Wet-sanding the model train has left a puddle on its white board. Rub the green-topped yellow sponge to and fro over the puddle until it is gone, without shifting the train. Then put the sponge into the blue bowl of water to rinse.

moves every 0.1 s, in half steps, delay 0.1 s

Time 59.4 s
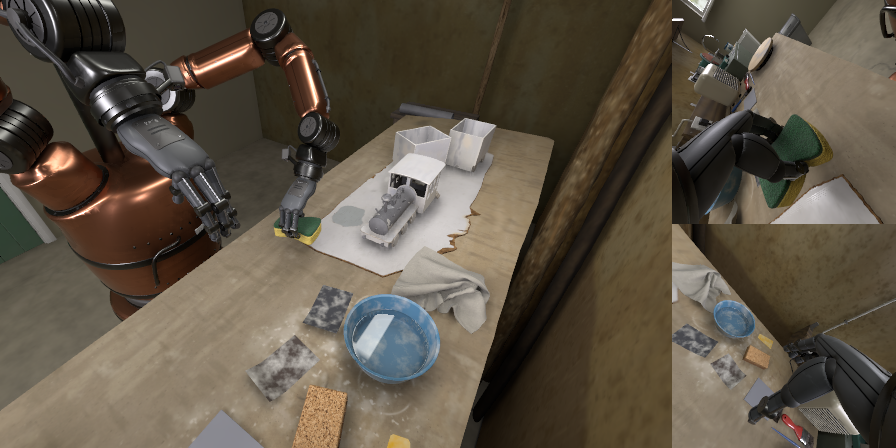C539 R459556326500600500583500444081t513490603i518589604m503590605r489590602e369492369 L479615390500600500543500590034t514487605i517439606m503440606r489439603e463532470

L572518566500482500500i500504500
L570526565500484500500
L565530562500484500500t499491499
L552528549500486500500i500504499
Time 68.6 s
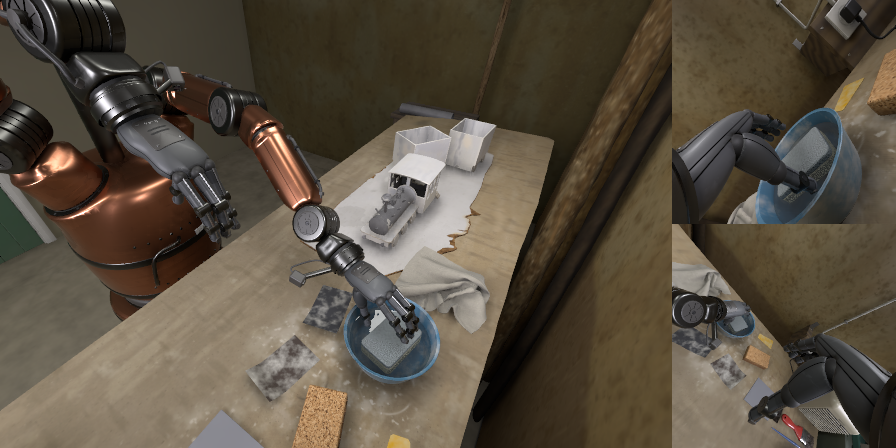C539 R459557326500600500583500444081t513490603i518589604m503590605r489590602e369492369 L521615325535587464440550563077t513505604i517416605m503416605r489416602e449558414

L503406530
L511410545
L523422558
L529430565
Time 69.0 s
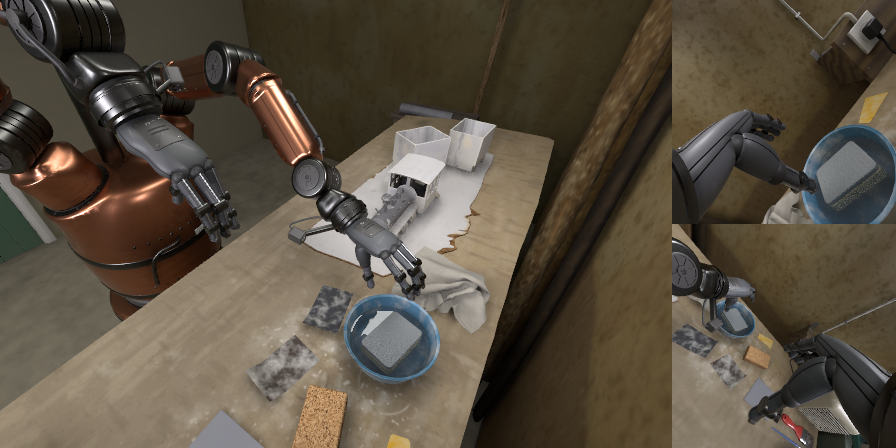C539 R459557326500600500583500444081t513490603i518589604m503590605r489590602e369492369 L523595332535586464440550562077t513505604i517416605m503416605r489416602e450539420

L532436568
L532438568
L526450555
L518466539
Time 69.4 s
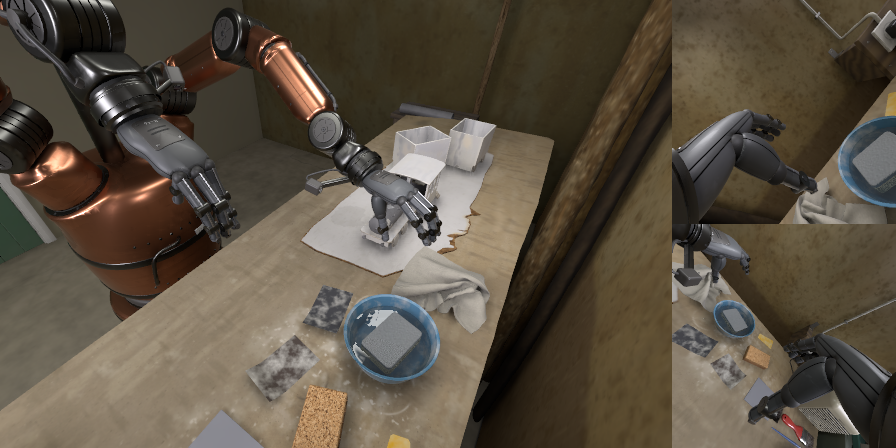C539 R459557326500600500583500444081t513490603i518589604m503590605r489590602e369492369 L530582347535587464440550562077t513505604i517416605m503416605r489416602e452528433

L509482518
hold
hold
hold
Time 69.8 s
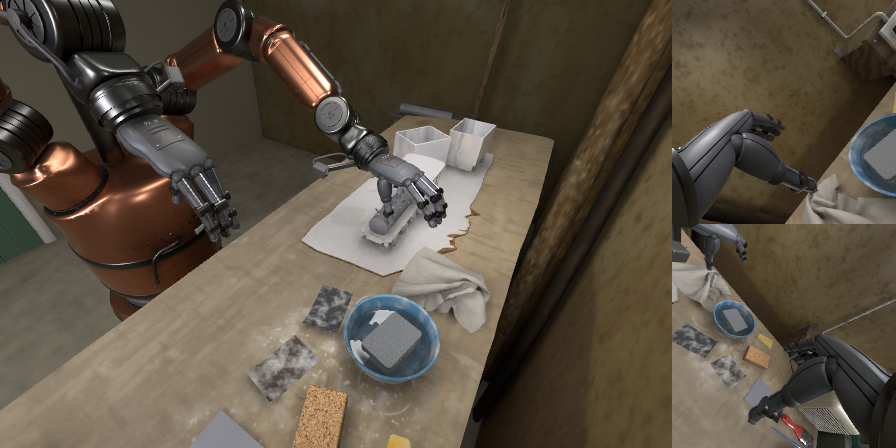C539 R459557326500600500583500444081t513490603i518589604m503590605r489590602e369492369 L531579350534587464440550562077t513505604i517416605m503416605r489416602e453525437

hold
hold
hold
hold
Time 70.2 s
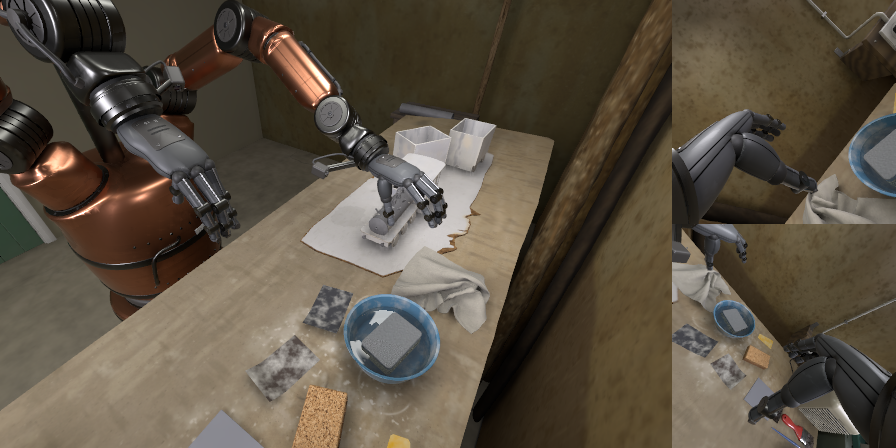C539 R459557326500600500583500444081t513490603i518589604m503590605r489590602e369492369 L531579350534587464440550562077t513505604i517416605m503416605r489416602e453525437

hold
hold
hold
hold
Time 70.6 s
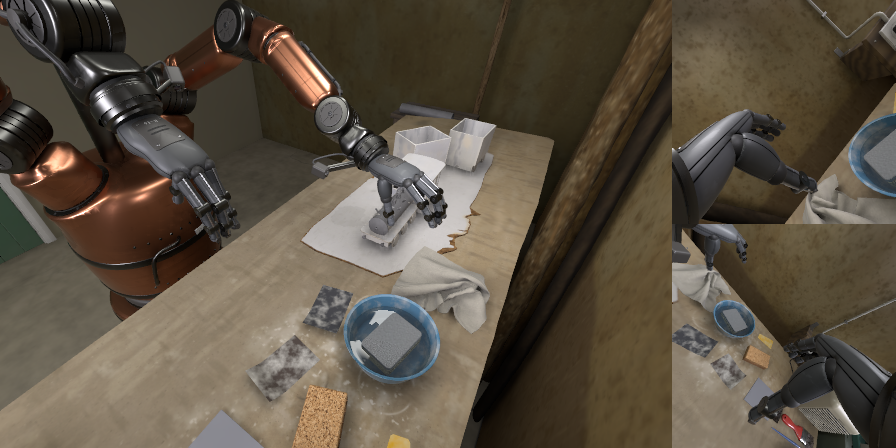C539 R459557326500600500583500444081t513490603i518589604m503590605r489590602e369492369 L531579350535587464440550562077t513505604i517416605m503416605r489416602e453525437

hold
hold
hold
hold
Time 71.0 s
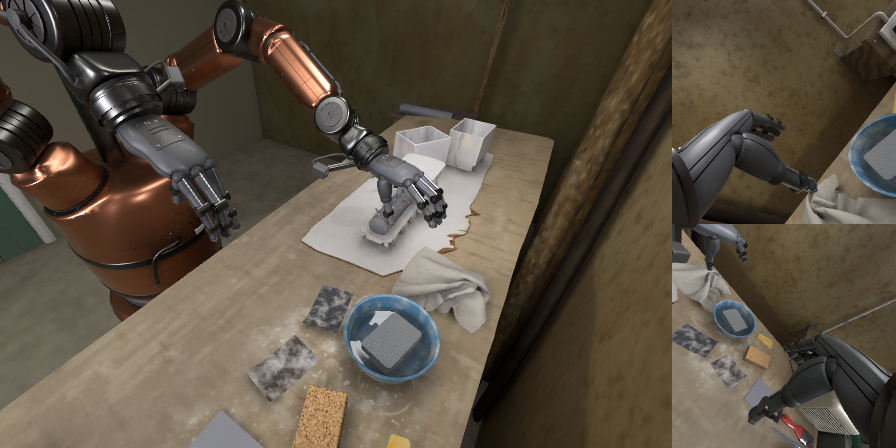C539 R459557326500600500583500444081t513490603i518589604m503590605r489590602e369492369 L531579350534587464440550562077t513505604i517416605m503416605r489416602e453525437

hold
hold
hold
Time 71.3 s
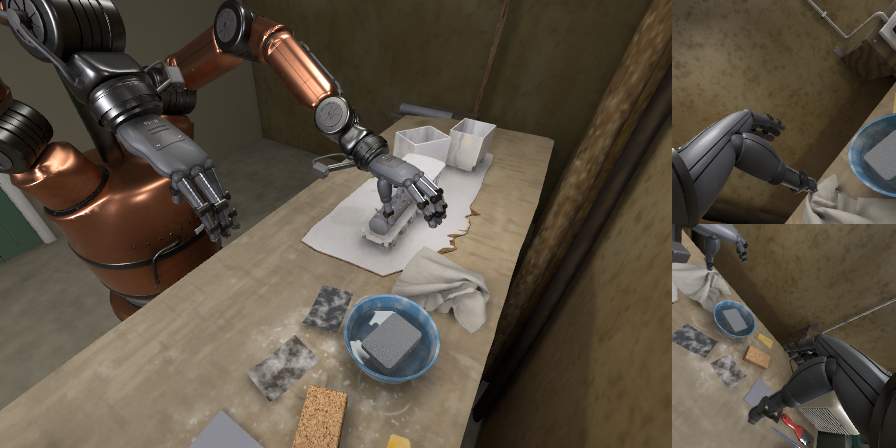C539 R459557326500600500583500444081t513490603i518589604m503590605r489590602e369492369 L531579350534587464440550562077t513505604i517416605m503416605r489416602e453525437

hold
hold
hold
hold
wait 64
done
